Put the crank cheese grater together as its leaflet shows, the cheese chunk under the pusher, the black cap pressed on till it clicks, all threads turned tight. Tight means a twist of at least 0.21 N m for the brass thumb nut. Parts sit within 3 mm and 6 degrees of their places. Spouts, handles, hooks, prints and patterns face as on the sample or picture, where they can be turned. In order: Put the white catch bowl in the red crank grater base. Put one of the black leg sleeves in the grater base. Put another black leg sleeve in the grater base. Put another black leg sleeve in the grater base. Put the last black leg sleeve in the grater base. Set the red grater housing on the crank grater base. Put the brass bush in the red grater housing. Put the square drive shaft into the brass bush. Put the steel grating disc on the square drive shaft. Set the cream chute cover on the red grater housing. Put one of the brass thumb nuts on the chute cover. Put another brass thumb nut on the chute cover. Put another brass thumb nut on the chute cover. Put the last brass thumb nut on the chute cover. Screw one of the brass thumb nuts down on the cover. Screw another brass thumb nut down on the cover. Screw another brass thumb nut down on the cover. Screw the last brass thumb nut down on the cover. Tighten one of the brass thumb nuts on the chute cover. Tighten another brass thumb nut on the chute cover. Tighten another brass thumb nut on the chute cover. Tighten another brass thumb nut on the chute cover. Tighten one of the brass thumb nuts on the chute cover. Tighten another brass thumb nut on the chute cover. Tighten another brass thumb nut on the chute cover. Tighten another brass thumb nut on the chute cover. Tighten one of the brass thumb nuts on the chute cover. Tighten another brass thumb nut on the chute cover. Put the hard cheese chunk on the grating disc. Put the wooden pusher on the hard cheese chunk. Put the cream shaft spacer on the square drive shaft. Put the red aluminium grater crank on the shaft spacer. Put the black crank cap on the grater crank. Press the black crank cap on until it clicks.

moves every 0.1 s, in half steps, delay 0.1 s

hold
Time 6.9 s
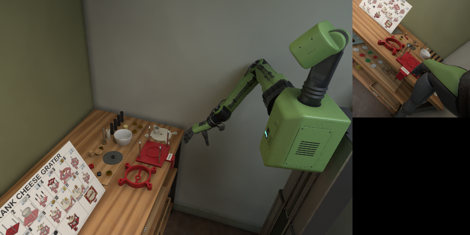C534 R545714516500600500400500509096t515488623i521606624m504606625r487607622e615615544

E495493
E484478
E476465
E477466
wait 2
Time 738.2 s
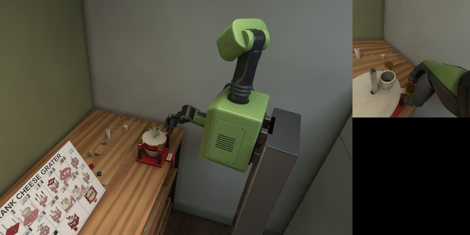C534 R506709534473596498482497598042t514518624i524575625m506575625r490541564e596681502

hold
R498500499503492488500t501503500i500499500m500498500
R496500498505482478500t501509499i500496500m500495499r500500499
R495500498507478475500t501503500i500498500m500498500r500499500
R495500498508476477500t501509499i500495500m500495499r500500498
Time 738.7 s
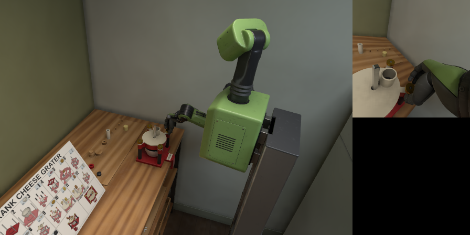C534 R506709534486599499471496596032t515525624i523572625m506572625r490540565e591683501

R496500498507474479500t500496501i500501500m500501500r500500501
R496500498508474482500
R496500498508474482500t499494501
R496500498510472482500t500498500
R497500497511472485500
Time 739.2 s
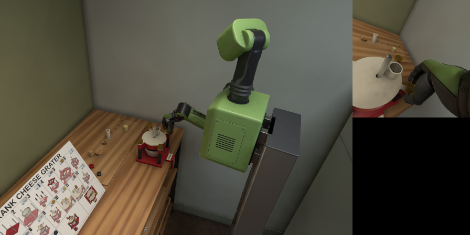C534 R505709534503600506448497585037t515520625i524573625m506572625r490540566e587685500

R498500495510472487500
R500502496510472487500
R499502497510470487500
R497502497512470488500
R500500496511472490500
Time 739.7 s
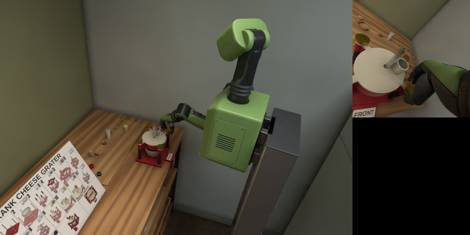C534 R505710534511598517429496570037t515521624i524573625m506572625r490540566e587685499

R500500496507484494500
R501500498
R500500500500500500500
hold
Rt500505500i500496500m500497500
Rm500496500
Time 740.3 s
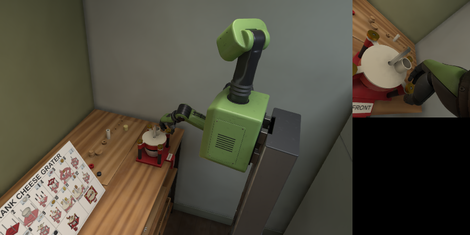C534 R505710534513597522422496562035t515522624i523572625m506572625r490540566e588685499

Rt500505500i500495500m500496500
Rt500504500i500495500m500496500
Rt500504500i500495500m500496500
Rt500501500i500495500m500496500
Rt500499500i500495500m500501500
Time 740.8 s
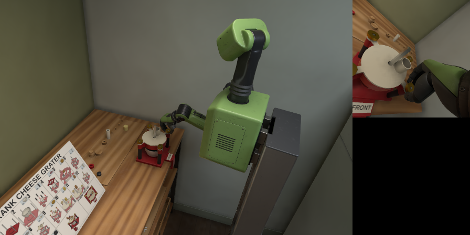C534 R505710534513597522422496562024t515527625i524565625m506566625r490540566e588685499

R499500502494512504500t500506498i500498499m500498499
R501500503490524509500t501519494i499493497m500492497r500500497
R501500503489528510500t502524492i498491496m499489496
R501498503488528512500t503522493i498491497r500500497
R501498503490530513500t504524492i498490497m499489496r500500497
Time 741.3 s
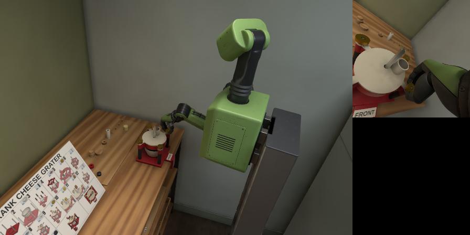C534 R505710534509599512435497576020t513529624i523563624m506566625r490540563e587685499

R502498505489530515500t506527491i498489497m500487495r500500497
R505498504491530516500t508530488i498488496m500485494r500500497
R505498504491528516500i498489496r500500497
R505498504491528516500t510530488
R505498504492528518500m498485494r500501497
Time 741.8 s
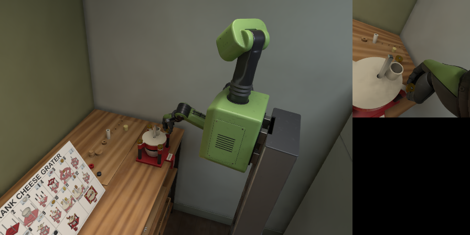C534 R505710534497600502457497590020t511529624i523561625m508566625r490540559e588685500

R507498503491528520500
R507500503492528523500
R507500503492524523500t512530488r500501499
R507500503494522524500
R505500502495514515500t514530488m499484493r500502499
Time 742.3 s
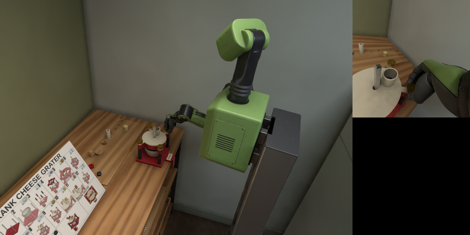C534 R505710534477597498479497598019t509530623i524562625m506567625r490542556e594682501

hold
Rt515529488i497487495
R503498503
Rt512523493i498490497m500488496
Rt504508498i499497499m500496499
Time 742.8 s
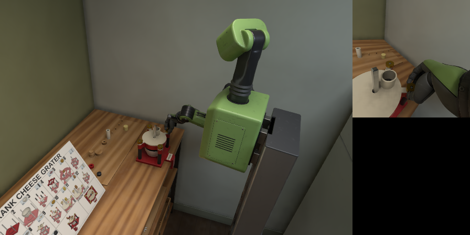C534 R505710534475597498481497598020t511530624i525562625m505567625r490543555e595682501

Rt499499500i500501500m500501500
Rt499498500i499502500m500502500
Rt500497500i499503500m500503500
Rt500497500i500503500m500504500
Rt503491500i500510500m500508500r500498504
Rt504493500i500509500m501505500r500497506
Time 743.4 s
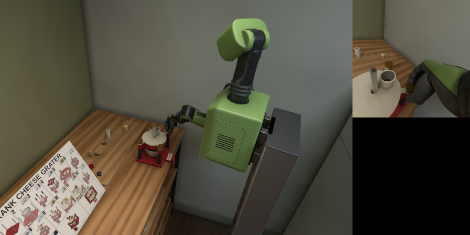C534 R506709534474597498482497598029t510525624i524567625m505571625r490543556e595682502

Rr500498507
Rt503499501r500499506
Rr500500504
Rr500500503
hold
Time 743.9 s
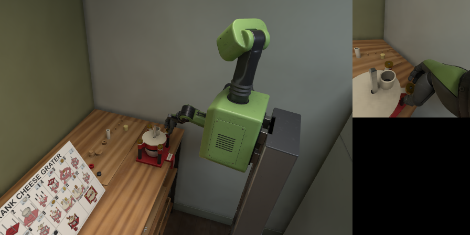C534 R506709534474597498482497598041t515519625i524575625m506575625r490540565e595682502

hold
R498500499502492490500t500503499i499499500
R496500498504484480500t501509499i499496500m500497500r500500499
R494500499506478476500t500503499i500499500m500499500r500499500
R494500499508476477500t501507499i500496500m500497500r500500499
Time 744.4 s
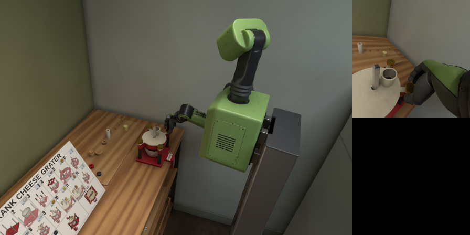C534 R505709534486599499472497596033t515525624i523573625m506573625r490540566e591683501

R496500498507474479500t500496500i501500500m500499500r500500501
R499500497509474480500
R499500497508472482500t499495501i500501500
R496500498509472484500t500498501
R496500498511472485500
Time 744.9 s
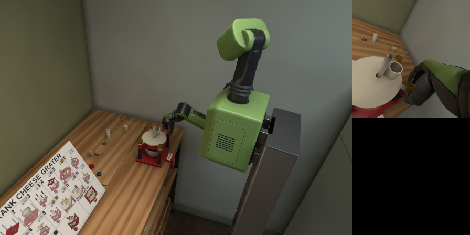C534 R505710534503600506448497585037t515520624i524572625m506572625r490540566e587685500

R497500497511472485500
R498500495510470487500
R498500495512470488500
R500502496512472488500
R500502496511474490500
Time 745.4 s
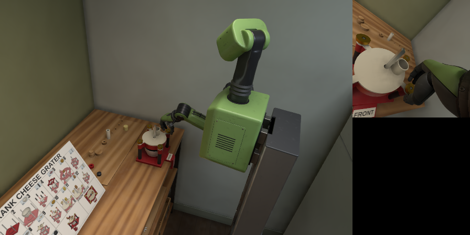C534 R505710534512598518427496568037t515521625i524572625m506572625r490540566e588685499

R499502497507484494500
R500500500503494497500
R500500500
hold
Rt500506500i500496500m500497501
Ri500495500m500496501
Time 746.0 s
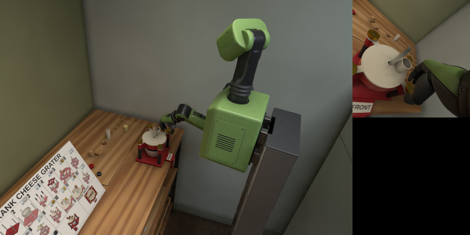C534 R505710534514596522422497562037t515521625i524572625m506572625r490540566e588685498

R499500497t500506500i500495500m500495500
Rt500506500i500495500m500494500
R500500500500500500500t500500499i500495500m500494500
R500500500i500495500m500498500
R500500500499502502500i500497500m500500499
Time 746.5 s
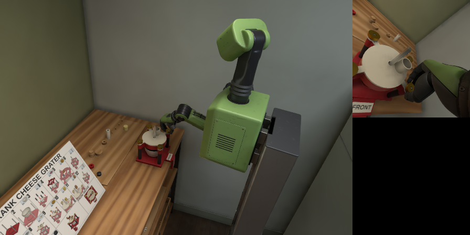C534 R505710534513597522422497562025t515526625i524565626m506566626r490540566e588685498

R500500500494512504500t501514497i499495498m500494497r500500498
R502500501490524509500t502526493i498491497m500488496r500500497
R501500503488530512500t502526492i498490496m500488495r500500497
R501498503488530512500t502522494r500500497
R502498505490530513500t503522493m499487495r500500497
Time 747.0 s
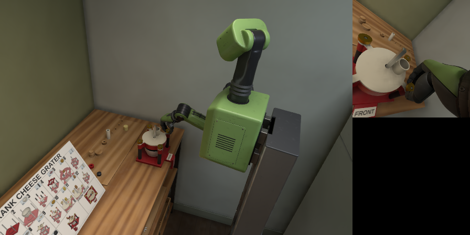C534 R505710533510599513434497575020t514529624i523563625m507566625r490540563e587685499

R502498505490528513500t505525491i498489496m499485494r500500497
R505498504491528516500t506529489i498489496m499484494r500500497
R505498504491530516500t507530488i498488496m499483493r500501497
R505498502490528518500t508530488
R507500503492528518500t509530488i498489496r500501498
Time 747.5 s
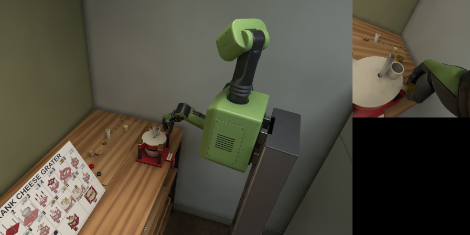C534 R505710534498600503456497590019t511529624i523560624m507566625r490541559e588685500

R507500503493528521500
R507500503493526521500t511530488m498482492r500501498
R509500504492524523500
R509500504494522524500t513530488m497480492r500501499
R509500504495514515500
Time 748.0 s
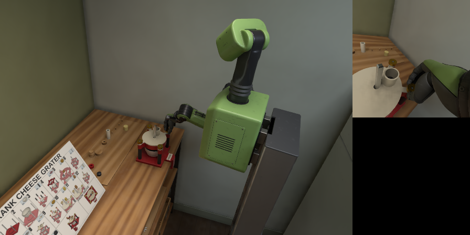C534 R505709534481598499475496597019t510530624i523560624m508567625r490542556e592683501

Rt515530488
hold
hold
Rt507516495i499495498m500489496
Rt499500500i500499500m501500500
Rt499499500i500501500m500501500
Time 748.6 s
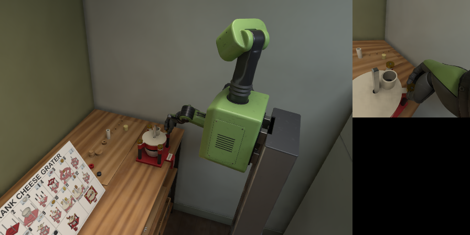C534 R505709534474596498481497598020t511529624i524561625m506568626r490543556e595682501

Rt500498500i499502500m500503500
Rt500497500i499503500m499503500
Rt501492500i500508500m500507500r500499502
Rt503491500i500512500r500499505
Rt504494500i500511500m501503499r500499505
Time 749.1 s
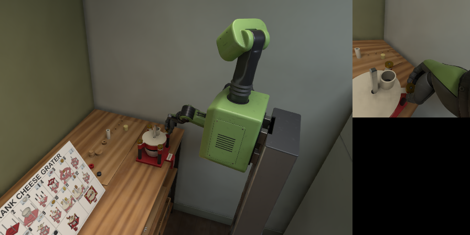C534 R506710534474597498482497598034t511522624i524568625m506574626r490542557e595681502

Rt503498500i500505500r500499506
Rr500499505
Ri500498500r500499504
Ri500499500
hold
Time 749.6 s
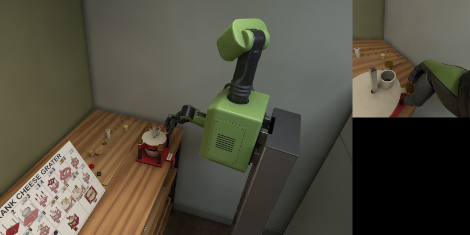C534 R506709534474597498482497598042t514518624i524575625m506575625r490540565e595681502

Rr500500501
hold
R498500499501496494500t501502500i500499500m500499500
R496500498505488485500t501510499i499495500m500496499r500500498
R496500498505482478500t501503500i500499500m500499500r500500499
R496500498506478476500t501511498i499494499m500495499r500500498
R496500498508474477500t500497501i500501500m500500501r500500501
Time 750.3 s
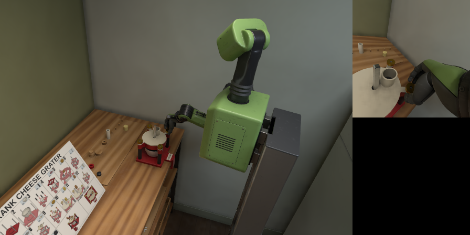C534 R506710534486599499472497596034t515524624i524572625m506573625r490540565e590684501

R496500498509474480500
R496500498508474482500t499493501
R496500498510472482500t500497500
R497500497509472484500
R497500497509472484500
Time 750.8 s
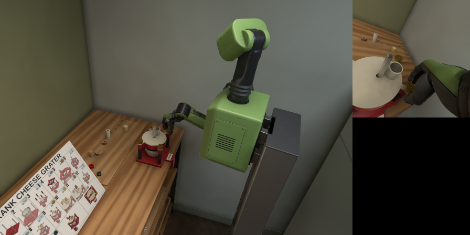C534 R505710534503600506448497585037t515521624i523573625m506573625r490540566e587685500

R497500497510472487500
R497500497512470488500
R500502496512470488500
R500502496512472488500
R500500496508478491500
